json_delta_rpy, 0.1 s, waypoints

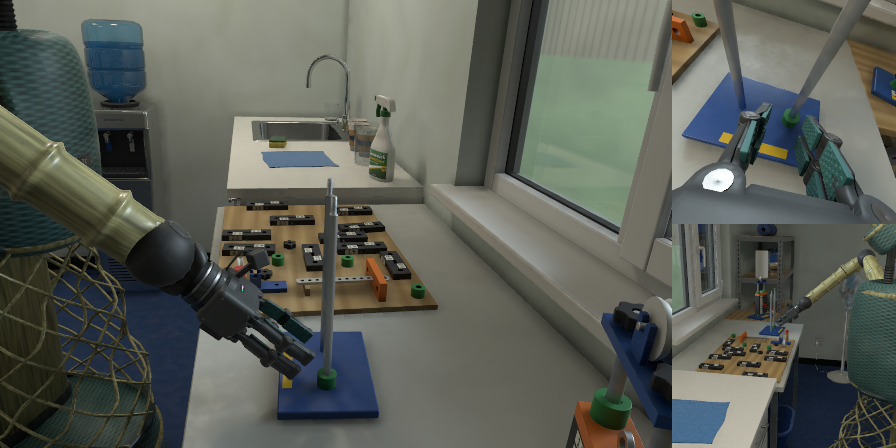R 864 -386 70, 71 27 -65, 35 -94 -1, 42. Base. Camera 1065 -971 494, -23 91 -35, 97 26 4

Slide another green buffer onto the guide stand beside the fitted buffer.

{"arm": {"position": {"x": -29.6, "y": 47.1, "z": 22.4}, "rotation": {"roll": 4.5, "pitch": -2.1, "yaw": 7.5}, "grip": 0.41}}
